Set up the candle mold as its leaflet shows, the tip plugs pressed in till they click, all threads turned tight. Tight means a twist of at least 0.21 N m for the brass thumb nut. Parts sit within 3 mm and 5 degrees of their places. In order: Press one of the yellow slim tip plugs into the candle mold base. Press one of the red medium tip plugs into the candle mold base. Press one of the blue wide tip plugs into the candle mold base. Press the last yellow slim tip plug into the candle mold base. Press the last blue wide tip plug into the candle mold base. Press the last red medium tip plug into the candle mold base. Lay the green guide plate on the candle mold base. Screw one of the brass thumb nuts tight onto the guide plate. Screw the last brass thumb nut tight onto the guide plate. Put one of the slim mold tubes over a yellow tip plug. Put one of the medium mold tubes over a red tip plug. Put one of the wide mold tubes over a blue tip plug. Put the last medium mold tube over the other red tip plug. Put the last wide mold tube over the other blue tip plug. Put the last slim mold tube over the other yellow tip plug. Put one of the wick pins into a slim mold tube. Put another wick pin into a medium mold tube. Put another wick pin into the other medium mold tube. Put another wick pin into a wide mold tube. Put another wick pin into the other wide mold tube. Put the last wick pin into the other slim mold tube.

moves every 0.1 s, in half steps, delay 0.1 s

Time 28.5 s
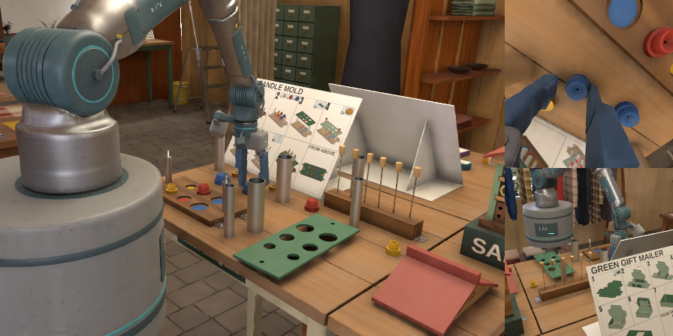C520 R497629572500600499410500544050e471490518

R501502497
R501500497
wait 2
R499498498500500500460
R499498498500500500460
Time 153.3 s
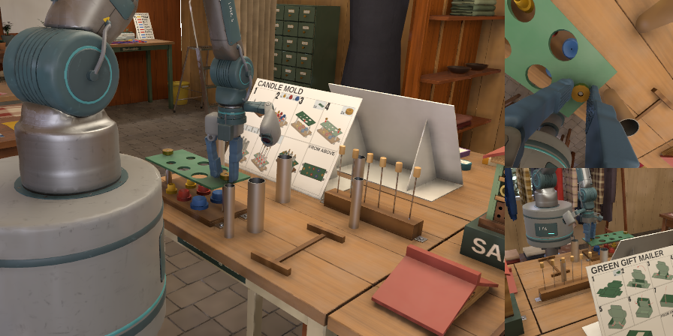C520 R490607526501600500594500467027e468457492

hold
hold
hold
R499498498500490500500
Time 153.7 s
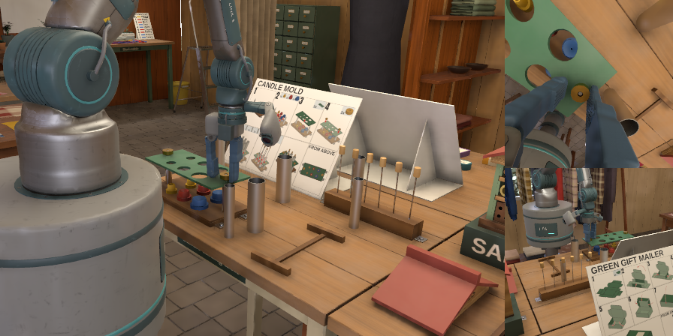C520 R490608526500600500594500467040e468457492

R504498505501446502500
R506498510501404502500
R502498514502386499500
R494500516502382499500
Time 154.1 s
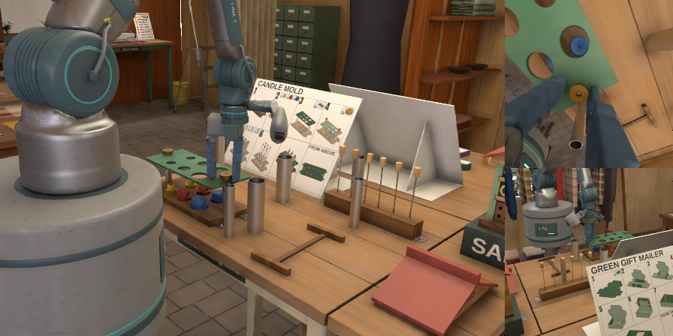C520 R491608528500600500599500514040e468458493

R489498515500382500500
R486498512500384500500
R484498509501384502500
R482500503501384502500
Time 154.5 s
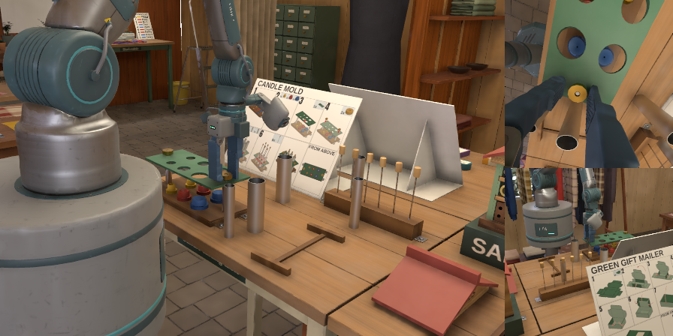C520 R489608531500600499552500585040e466458495

R480498500503384501500
R480498498503382501500
R482498492501382502500
R482498488501384502500
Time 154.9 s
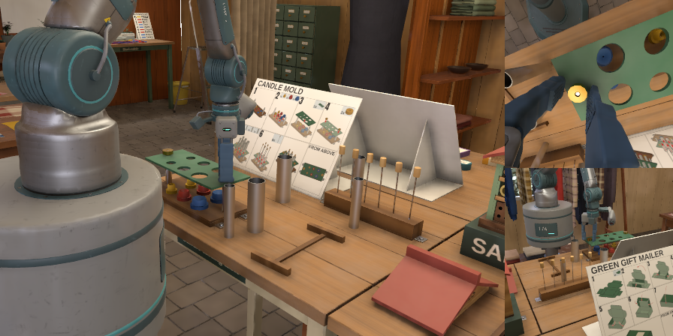C520 R485608532501600500467500594040e464457495

R483498485501384502500
R487498484500384500500
R490498482500384500500
R494498481501382502500
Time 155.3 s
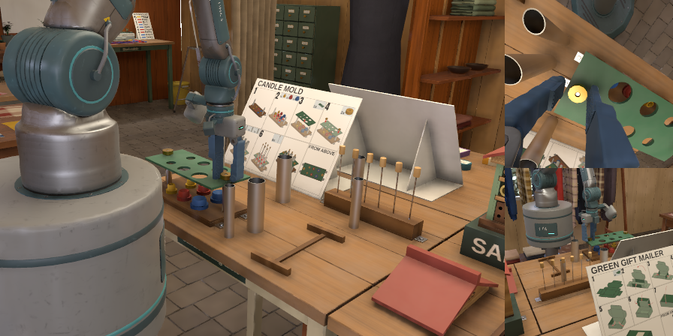C520 R482608529501600500403501525040e463456494

R499498477501382502500
R503498477500384500500
R507498480500384500500
R511498485500384500500
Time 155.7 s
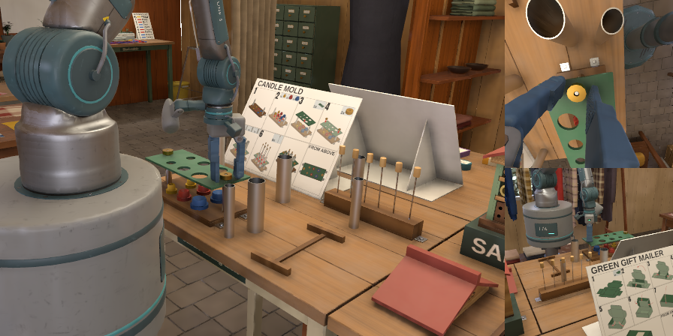C520 R482608525500600500413500450040e464455493

R514498488500384500500
R517500489500382500500
R517498493500382500500
R516498498499388498500
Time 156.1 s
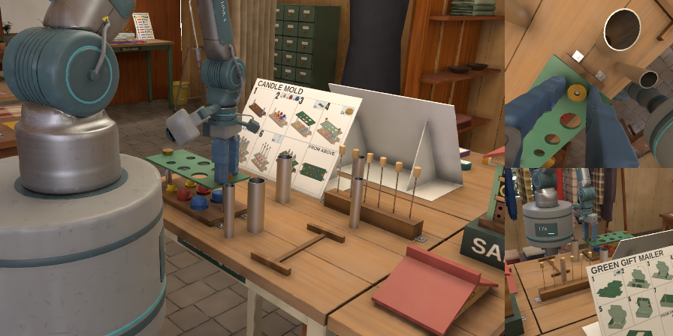C520 R485608523500600500483500401040e466455491

R514500503499410498500
R507500506500436500500
R502498504500466500500
hold
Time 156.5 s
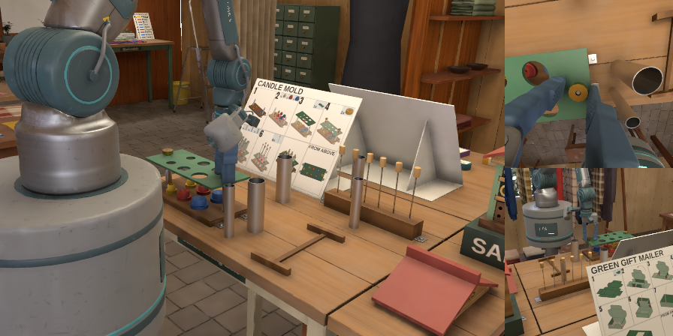C520 R488608524500600500542500409040e467456492

hold
R499498498500502500460
hold
hold
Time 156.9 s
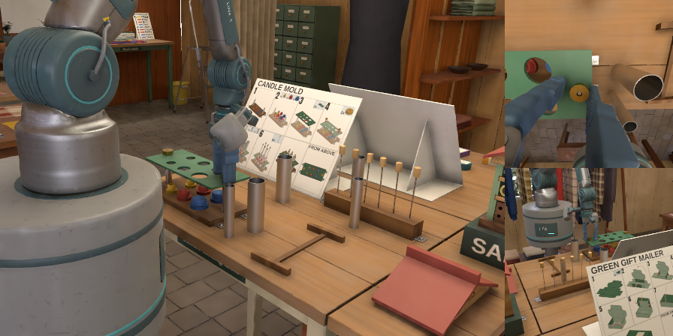C520 R488608524500600500543500410040e467456492

R498498496502500499500
hold
hold
hold
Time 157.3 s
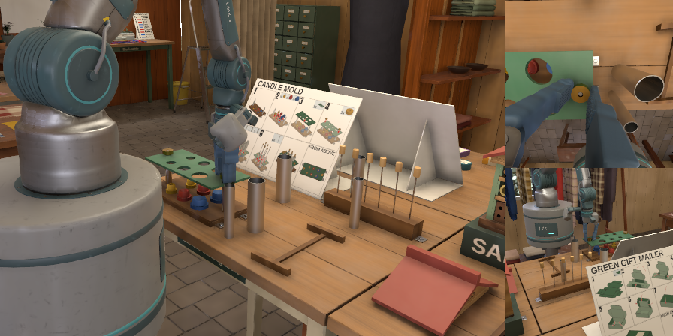C520 R488608524500600500543500410027e467456492

R495498493500530500500
R489498494500576500500
R485498495500606500500
R484498498500616500500
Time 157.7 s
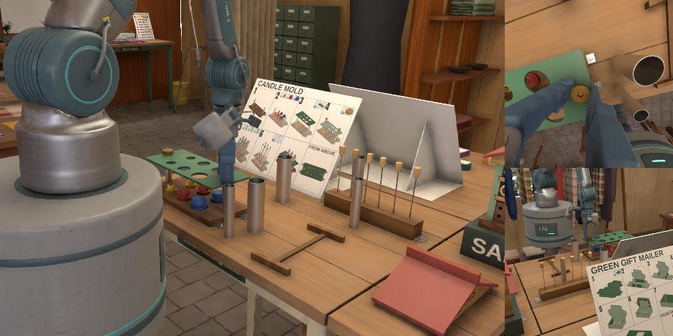C520 R486608524501600500497500400027e466456492

R485498500500616500500
R486498504503616501500
R487498505503616501500
R490500506502614499500
